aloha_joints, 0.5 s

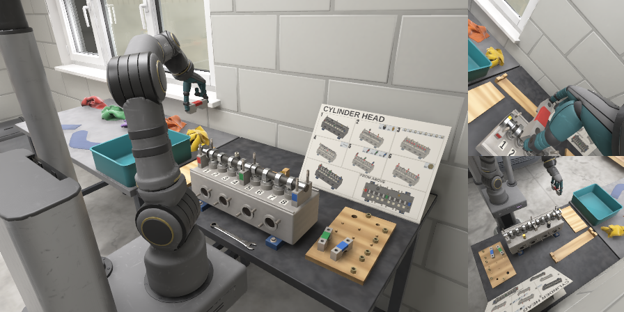R joints -117 6 -74 92 -21 57 50, 409 284 1131, 2 4 -100, 100 3 2, 50, tips 13 -2 104, 13 82 105, 6 38 52. Torso joints 524. Base. Camera -247 -466 1433, 66 61 -44, 66 -75 -5
[-2.040, 0.102, -1.292, 1.613, -0.371, 1.002, 0.880, 0.61, 0.013, -0.002, 0.104, 0.013, 0.082, 0.105, 0.006, 0.038, 0.052, 0.524, 0.000, 0.000, 0.000]

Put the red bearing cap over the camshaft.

[-1.766, 0.391, -1.206, 1.603, -0.028, 0.859, 0.708, 0.42, 0.014, 0.017, 0.105, 0.013, 0.066, 0.108, 0.006, 0.038, 0.052, 0.524, 0.000, 0.000, 0.000]
